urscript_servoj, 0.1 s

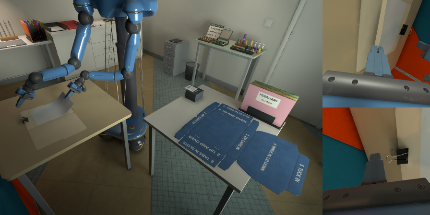R joints 1 29 71 -21 -60 -60, 745 -300 112, 61 -32 -72, -64 33 -69, 0. L joints -52 5 92 -29 -53 -53, 485 -157 65, 73 -30 -61, 57 -24 79, 2. Torso joints 627. Base. Camera 1223 940 856, -74 -30 -60, -41 91 5
servoj([0.0226, 0.5060, 1.2309, -0.3638, -1.0532, -1.0477]) # right
rq_move(255) # right
servoj([-0.8995, 0.0909, 1.6085, -0.5019, -0.9201, -0.9232]) # left
rq_move(251) # left
set_torso([0.627])
set_base([0.000, 0.000, 0.0000])

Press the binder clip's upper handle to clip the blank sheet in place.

servoj([-0.0131, 0.5642, 1.0849, -0.4058, -0.9832, -0.9727]) # right
servoj([-0.9122, 0.0668, 1.5715, -0.5340, -0.8739, -0.8718]) # left
rq_move(255) # left
set_base([0.000, 0.000, 0.0001])
